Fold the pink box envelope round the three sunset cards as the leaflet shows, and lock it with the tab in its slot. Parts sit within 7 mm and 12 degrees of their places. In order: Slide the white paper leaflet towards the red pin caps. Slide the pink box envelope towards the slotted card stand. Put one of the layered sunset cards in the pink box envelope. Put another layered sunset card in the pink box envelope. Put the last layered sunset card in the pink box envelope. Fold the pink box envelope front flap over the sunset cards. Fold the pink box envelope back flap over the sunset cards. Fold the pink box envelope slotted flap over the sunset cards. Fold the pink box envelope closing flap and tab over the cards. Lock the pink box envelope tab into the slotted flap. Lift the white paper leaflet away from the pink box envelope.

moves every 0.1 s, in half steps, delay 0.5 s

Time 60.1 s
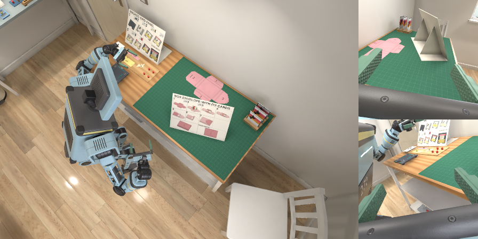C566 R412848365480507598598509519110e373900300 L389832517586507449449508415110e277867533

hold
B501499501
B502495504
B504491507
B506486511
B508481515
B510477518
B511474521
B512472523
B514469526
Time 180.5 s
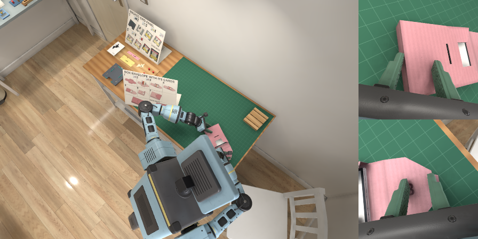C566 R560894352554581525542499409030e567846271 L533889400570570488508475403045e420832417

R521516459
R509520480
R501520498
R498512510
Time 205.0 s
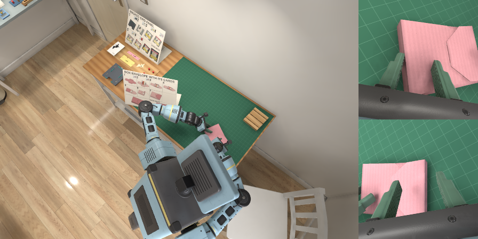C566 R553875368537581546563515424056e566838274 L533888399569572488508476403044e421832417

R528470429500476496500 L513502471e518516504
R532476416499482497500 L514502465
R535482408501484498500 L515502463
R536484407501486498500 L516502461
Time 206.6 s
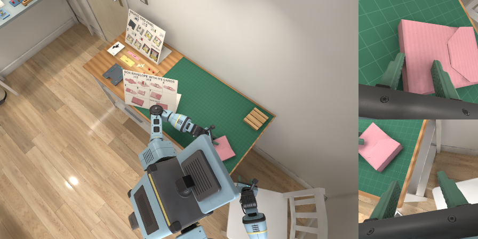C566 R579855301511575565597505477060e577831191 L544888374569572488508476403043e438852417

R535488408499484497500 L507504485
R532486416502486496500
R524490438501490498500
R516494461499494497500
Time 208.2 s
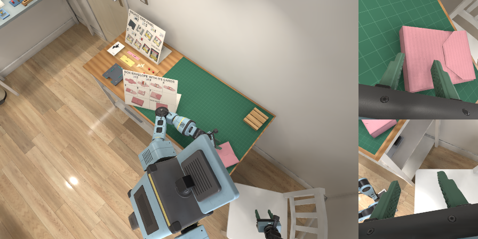C566 R595848260500574567600499500060e555828160 L545879368568572487507475403047e444853417

L453424545495506502503
L451428544495506502500
L448428546495506502503e431436473
L445432547495506502500e437450469
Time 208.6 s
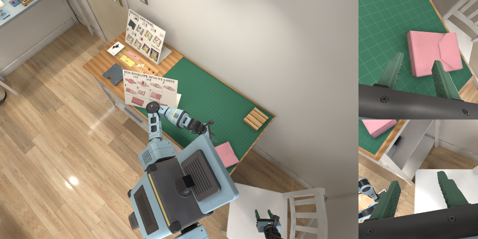C566 R595848260500574567600500500060e555828160 L535862377567572481503472404049e430836419

L444434549493506501503
L443436553493508501500
L441440552494508504500
L440444554494508504500
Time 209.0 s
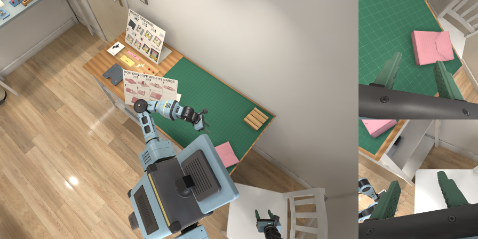C566 R595848260500574567600500500060e555828160 L524845387565572476499469405055e414820414

L439446556495508502500
L437450557494508504500
L436452559494508504500
L435456560494508504500
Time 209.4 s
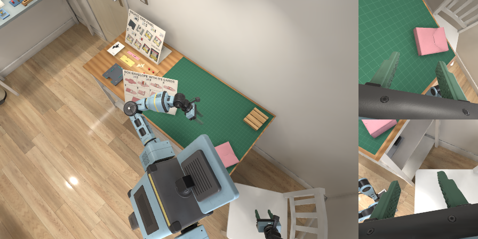C566 R595848260500574567600499500060e555828160 L512831398563572469495465407058e403813408

L436460559494506504500e505506504
L451470546494506504500
L465480532
L484492517
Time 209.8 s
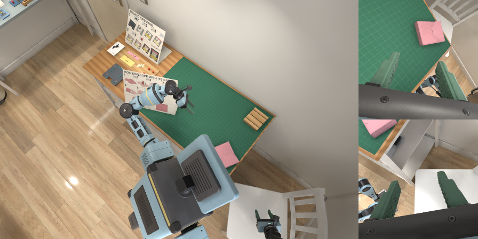C566 R595848260500574567600500500060e555828160 L498819411560571462490460409058e399811405

L496500505499502502500
hold
hold
hold
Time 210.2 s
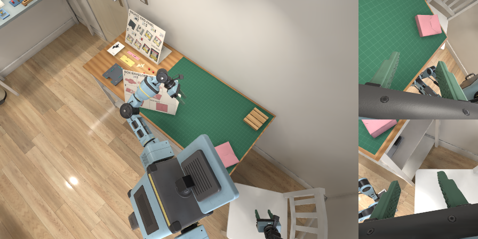C566 R595848260500574567600500500060e555828160 L486811421557570457486457411058e401812406

B499502500
L500500500 B498506500
B497510499
B496513498
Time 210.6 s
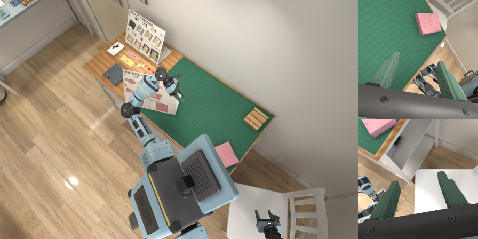C566 R595848260500574567600500500060e555828161 L486811422556570456486456411058e401812406

B494517498
B493520498
B492523498
B491526498
B490529497
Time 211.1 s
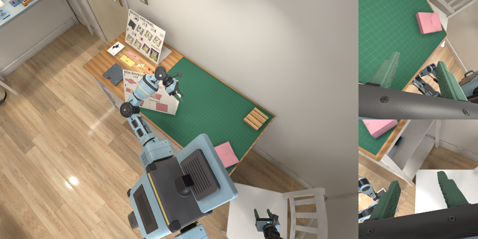C566 R593848262501574567600500500060e552828163 L484811424556570456486456411058e399812409

B489531497
B488533497
B488535496
B488536496
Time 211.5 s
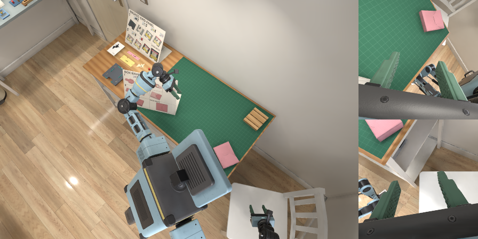C566 R586848268501574567600500499060e544828170 L478811431556570456485456411058e392812417

B487538496
B487538496
B487538496
B487537497
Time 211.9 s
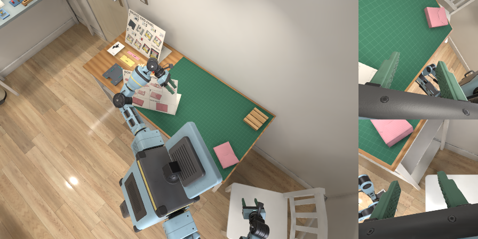C566 R575848278502574567600500498060e532828180 L469811441555570455484456411058e383812429

B487537497
B487536496
B488534496
B489532497
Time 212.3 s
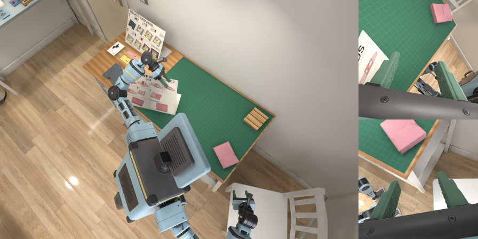C566 R563848289503574567600499497060e519828192 L459811454555570455483456412058e373812443

B490530497
B490528497
B491526498
B492522498
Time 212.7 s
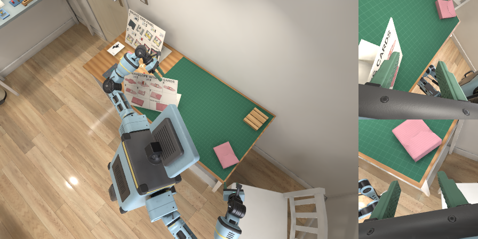C566 R551848300503574567600499496060e506828204 L449811467554570454482456412058e363812456

B494519498
B495515498
B496512499
B497508499
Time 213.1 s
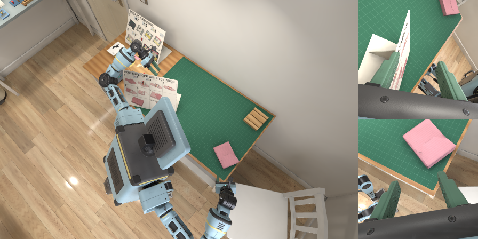C566 R542848309504574567600499495060e496828213 L441811477554570454481456412058e355812466

B498504500
hold
hold
hold
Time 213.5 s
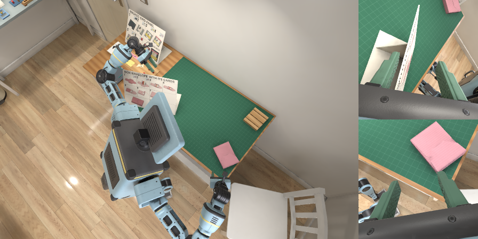C566 R536848315504574567600499494060e491828218 L436811483554570453481456412058e351812472

hold
hold
L488520504497504501497
L478542506495506502492
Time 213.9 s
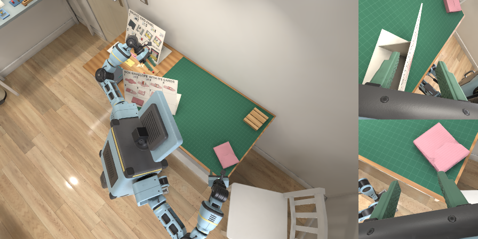C566 R535848316504574567600499494060e490828219 L435811484554570453481456412058e350812473

L474552507493508502500
L473552502495508502494
L481550495497506503500
L485546488497502501495
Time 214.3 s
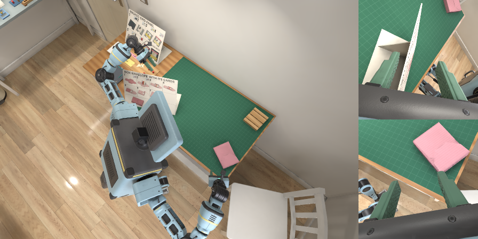C566 R535848316504574567600500494060e490828219 L435812484553570453480456412058e349812472

L489544483
L491542479500500500495
L494540478
L495534481
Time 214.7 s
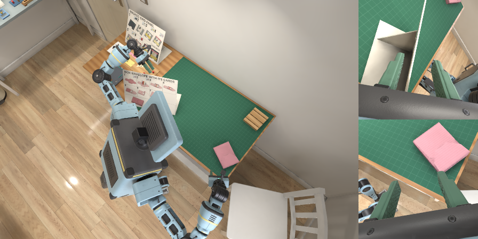C566 R535848316504574567600500494060e490828219 L429823485550569447476452416044e344811469

L497520490
L499506497
L500502500
L500500500502500501465
